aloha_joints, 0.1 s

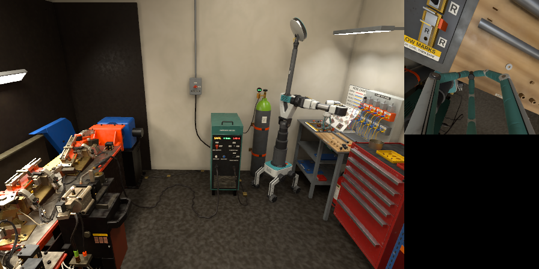R joints 85 86 -87 131 -93 88 -12, 314 -313 934, 0 0 -100, -53 -85 1, 11, tips 0 -13 199, 9 6 199, -11 6 199. Torso joints 359. Base. Camera -2081 -1893 1830, 43 83 -36, 89 -46 0
[1.488, 1.497, -1.513, 2.294, -1.620, 1.541, -0.217, 0.07, 0.000, -0.013, 0.199, 0.009, 0.006, 0.199, -0.011, 0.006, 0.199, 0.359, 0.000, 0.000, 0.000]

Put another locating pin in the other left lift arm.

[1.535, 1.249, -1.562, 2.225, -1.623, 1.540, -0.282, 0.00, 0.000, -0.001, 0.195, -0.006, -0.004, 0.192, 0.005, -0.002, 0.192, 0.362, 0.000, 0.000, 0.000]
